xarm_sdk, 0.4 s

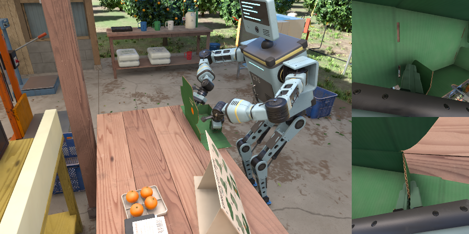R 531 -131 38, 64 26 -73, 37 -93 -1, 3. L 471 118 31, -6 -50 -86, -20 -84 51, 0. Base. Camera 1030 1334 835, -22 -85 -48, -97 25 0
right.set_servo_cartesian([531.3, -130.5, 37.8, -179.0, -43.5, 21.1])
right.set_gripper_position(23)
left.set_servo_cartesian([470.6, 118.5, 31.2, 149.6, -2.6, -11.6])
left.set_gripper_position(0)
base.move(0.0, 0.0, 0.0)

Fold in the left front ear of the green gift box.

right.set_servo_cartesian([532.6, -131.5, 30.8, -181.1, -43.6, 22.7])
right.set_gripper_position(32)
left.set_servo_cartesian([438.9, 92.2, 30.5, 145.7, 0.3, 0.0])
base.move(0.1, 0.0, 0.0)
